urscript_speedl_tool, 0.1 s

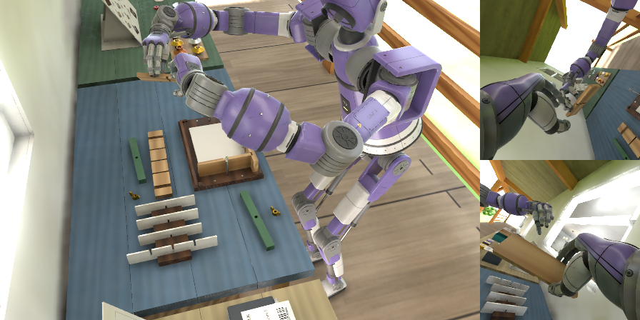R -238 626 1019, -4 71 -71, -8 -71 -70, 47, tips 15 15 124, 24 77 125, 7 77 125, -10 38 62. L -157 560 873, -53 70 47, -2 55 -84, 36, tips 15 -21 124, 24 -73 125, 6 -72 126, -9 -41 66. Base. Camera 946, 0 69 73, 100 0 0

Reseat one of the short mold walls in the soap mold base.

speedl(in_tool([0.000, 0.000, 0.000, 0.00, 0.00, 0.00]), a=5) # right
rq_move(168) # right
set_thumb([0.000, 0.000, 0.000]) # right
set_index([0.000, 0.000, 0.000]) # right
set_middle([0.000, 0.000, 0.000]) # right
set_ring([0.000, 0.000, 0.000]) # right
speedl(in_tool([0.070, -0.128, 0.153, 0.60, 0.15, -0.14]), a=5) # left
rq_move(159) # left
set_thumb([0.000, 0.000, 0.000]) # left
set_index([0.000, 0.000, 0.000]) # left
set_middle([0.000, 0.000, 0.000]) # left
set_ring([0.000, 0.000, 0.000]) # left
set_base([0.000, 0.000, 0.00])
